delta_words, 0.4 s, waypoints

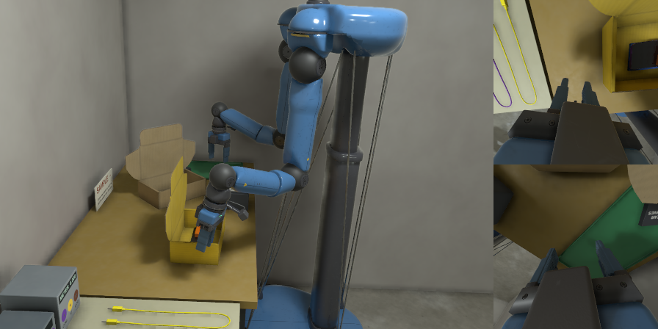R -101 676 1929, 0 100 -1, -82 0 58, 75. L -98 674 1143, -22 97 0, 33 8 94, 29. Base. Camera 798, 1 34 94, 100 -4 0

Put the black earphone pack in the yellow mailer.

R left 121 away 85 cw 4 L right 0 B500500500
